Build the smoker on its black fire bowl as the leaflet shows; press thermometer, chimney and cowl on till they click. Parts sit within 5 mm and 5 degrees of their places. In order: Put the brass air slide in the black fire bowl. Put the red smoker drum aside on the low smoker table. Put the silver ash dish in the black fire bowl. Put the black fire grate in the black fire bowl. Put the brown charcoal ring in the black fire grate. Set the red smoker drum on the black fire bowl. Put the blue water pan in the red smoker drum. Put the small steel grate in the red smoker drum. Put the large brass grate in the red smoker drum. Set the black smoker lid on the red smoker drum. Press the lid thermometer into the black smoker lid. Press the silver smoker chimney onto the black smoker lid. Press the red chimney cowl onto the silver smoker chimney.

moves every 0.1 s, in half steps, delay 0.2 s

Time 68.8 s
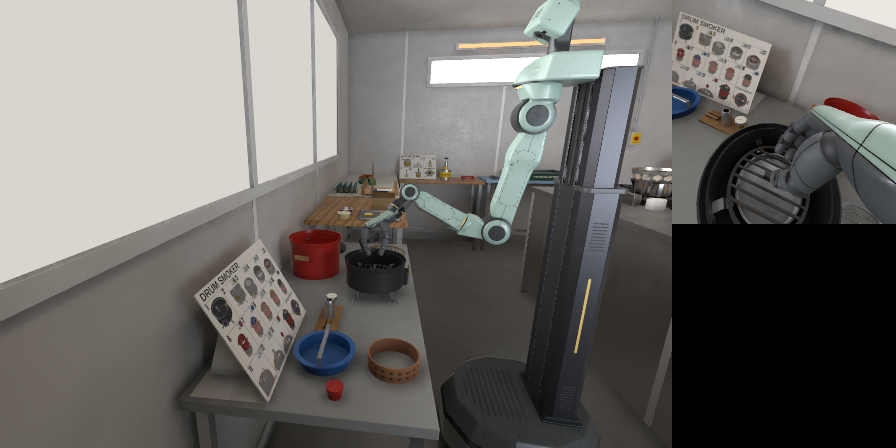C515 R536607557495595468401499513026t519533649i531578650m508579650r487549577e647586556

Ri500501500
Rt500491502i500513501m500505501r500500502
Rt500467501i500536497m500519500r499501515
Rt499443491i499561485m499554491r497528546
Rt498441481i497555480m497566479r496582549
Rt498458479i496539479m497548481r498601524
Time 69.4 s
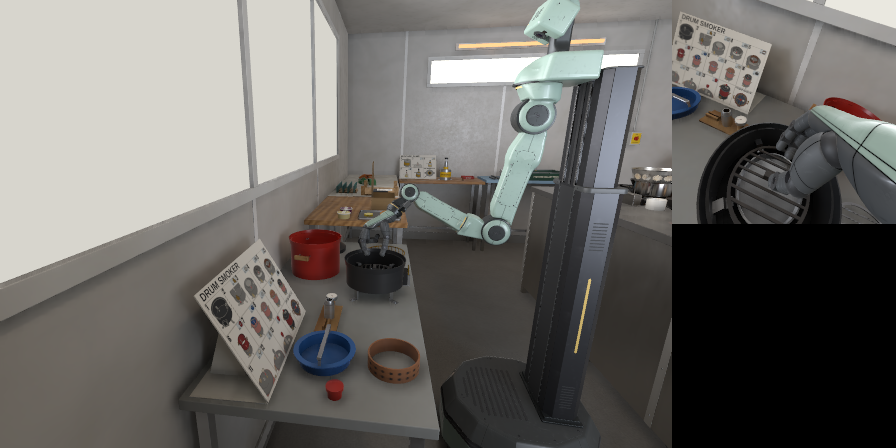C515 R536607557495595468401499512049t519521651i531594651m508586651r486548584e647586556

Rt500478483
Rt502491491i499508494m499510493r502527491
Rm500506495r501511493
Rr500506496
R500498496t500502501i500498502m500498503r500501501
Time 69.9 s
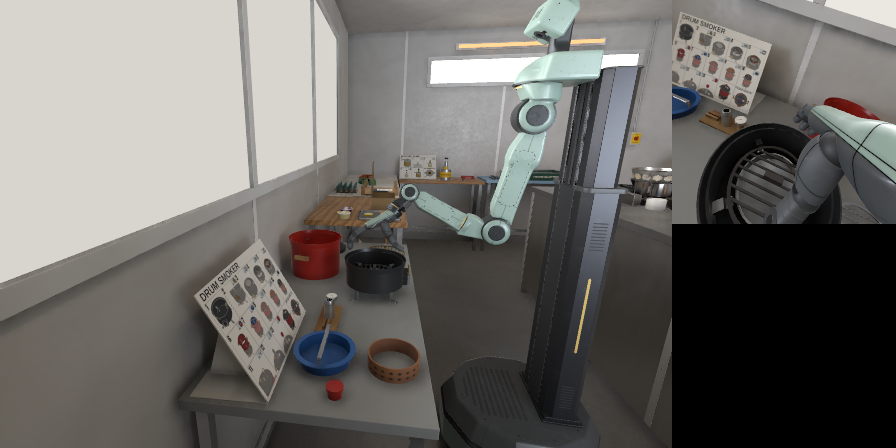C515 R536607557495595468401499512115t518457627i527655626m505652630r484650626e647586556

R499494472500504502500t500506504i500495506m500493507r500494507
R499492444500508504500t500508508i500492508m500490509r500490509
R503494421501514508500t500510509i500490509m500494505r500494505
R505496409501520512500t500504504i500493505m500495504r500494505
R507500405501522512500t500503502i500495504m500496503
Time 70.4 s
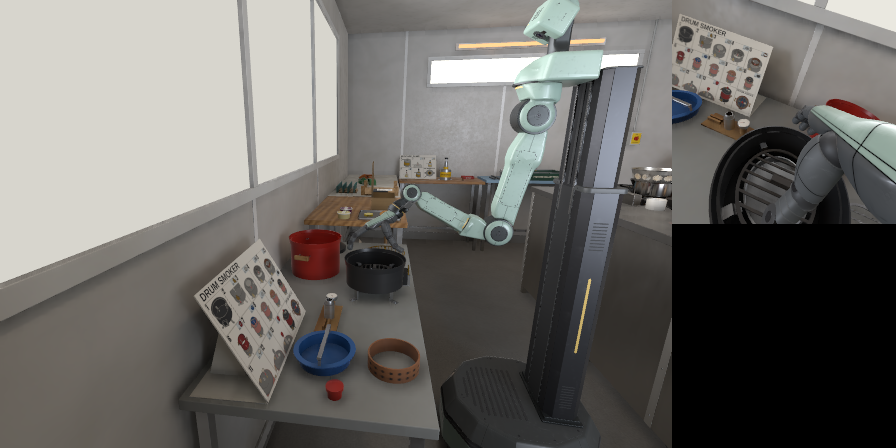C515 R536606550493595468401498515115t519462630i527651631m505649634r484649630e649586554

R505502409499524512500t500501501
R501504411499524512500t500502501
R501508409499522510500t500502501
R503512405497522508500t500499499i500498501
R502514401495522507500t500496498i500499500
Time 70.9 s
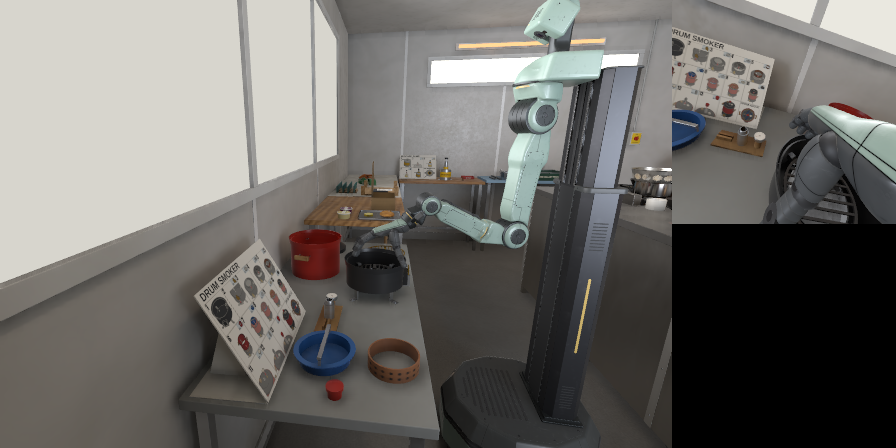C515 R536606528478593472407488534115t520468636i527643638m505643638r484643634e659587549

R501520395495522505500t500499500i500500499
R501524387492522503500t500501501i500499500
R500528381490522501500t500506503i500495502m500497501
R502530379490522497500t500512506i500492504m500495502
R501532377489522495500t500501500i500503499m500501500
